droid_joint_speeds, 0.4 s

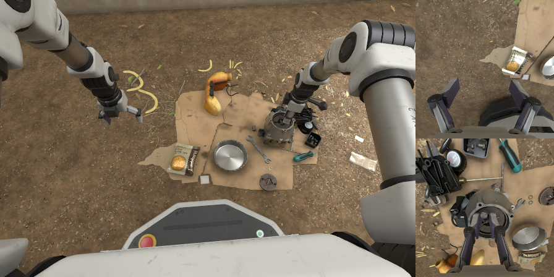R joints 97 14 67 -3 -30 101, 614 -378 152, 0 0 -100, -92 39 0, 19. L joints 119 0 96 0 -22 0, 563 248 271, 0 0 -100, 0 -100 0, 96. Torso joints 105. Camera 120 -6 900, 49 -4 -87, -8 -100 0

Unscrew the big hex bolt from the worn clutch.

[0.03, 0.02, 0.09, -0.03, 0.06, -1.59, 0.90, 0.00, 0.00, 0.00, 0.00, 0.00, 0.00, 0.00, 0.000]
